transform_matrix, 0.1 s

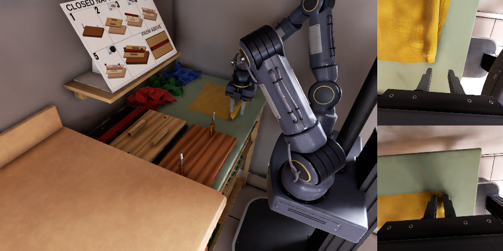R 374 -390 13, 0 0 -100, -100 0 0, 14. L 372 -114 67, 0 -3 -100, -100 0 0, 35. Base. Camera 161 797 680, 35 -71 -61, -89 -45 1
right matrix: 0.000 -1.000 0.003 0.374 -1.000 0.000 0.000 -0.390 0.000 -0.003 -1.000 0.013; gripper: 0.014
left matrix: -0.003 -1.000 -0.005 0.372 -1.000 0.003 -0.027 -0.114 0.027 0.004 -1.000 0.067; gripper: 0.035
base: 0.000 0.000 0.000

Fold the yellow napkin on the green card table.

right matrix: 0.001 -1.000 0.000 0.370 -1.000 -0.001 0.000 -0.390 0.000 0.000 -1.000 0.012; gripper: 0.021
left matrix: -0.003 -1.000 -0.004 0.372 -1.000 0.003 -0.027 -0.113 0.027 0.004 -1.000 0.067
